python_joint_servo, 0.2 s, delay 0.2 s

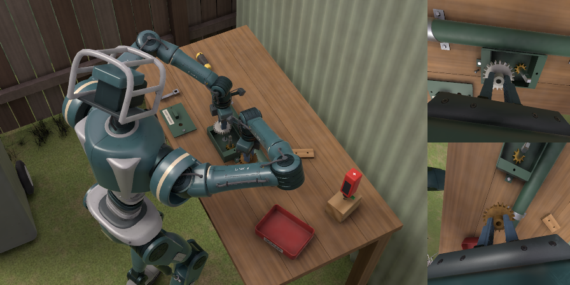R joints 115 53 -122 124 -84 72 -38, 374 -214 145, 0 0 -100, 97 23 0, 21. L joints 98 8 -112 86 -80 70 -134, 452 -14 91, 0 1 -100, -48 -88 -1, 21. Torso joints 442. Base. Camera -491 -907 1678, 43 43 -80, 68 -73 -3
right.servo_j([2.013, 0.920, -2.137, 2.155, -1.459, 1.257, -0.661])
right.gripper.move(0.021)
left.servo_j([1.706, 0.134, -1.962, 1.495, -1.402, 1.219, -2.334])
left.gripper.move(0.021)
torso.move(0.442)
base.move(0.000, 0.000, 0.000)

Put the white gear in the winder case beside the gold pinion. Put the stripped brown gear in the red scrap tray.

right.servo_j([2.022, 1.318, -2.159, 2.255, -1.582, 1.392, -0.898])
right.gripper.move(0.000)
left.servo_j([1.671, 0.083, -1.973, 1.460, -1.423, 1.201, -2.323])
left.gripper.move(0.000)
